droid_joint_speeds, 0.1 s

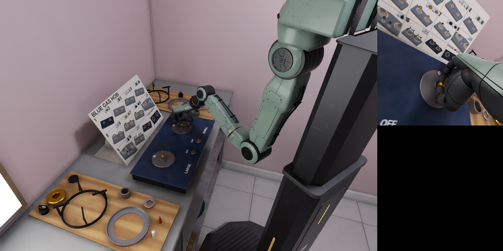R joints -3 2 111 13 -79 -20, 565 88 69, -1 0 -100, 91 41 -1, 1, tips 21 40 128, 25 69 131, 8 52 82, -14 49 73. Torso joints 687. Base. Camera -322 630 865, 66 -44 -61, -54 -84 1

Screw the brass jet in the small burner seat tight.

[-0.24, -0.09, 0.12, -0.63, 0.09, 0.93, 1.00, 0.006, 0.014, -0.011, 0.002, -0.020, -0.009, 0.000, 0.000, -0.012, 0.000, 0.002, -0.009, 0.000, 0.000, 0.000, 0.00]
